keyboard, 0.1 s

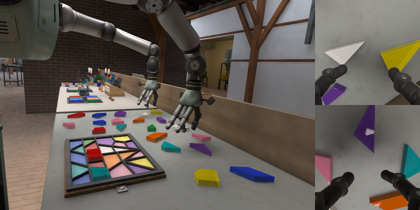R 135 226 751, -3 100 -3, -71 -4 -70, 41, tips 0 -30 145, 23 99 132, 0 29 147, -23 99 132. L -27 228 1195, -1 100 -4, 47 4 88, 64, tips 0 42 145, 23 -103 129, 0 -39 147, -23 -103 129. Base. Camera 298, 1 19 98, 100 -5 0

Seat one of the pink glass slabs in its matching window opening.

R> r1 B 17 0 0.9
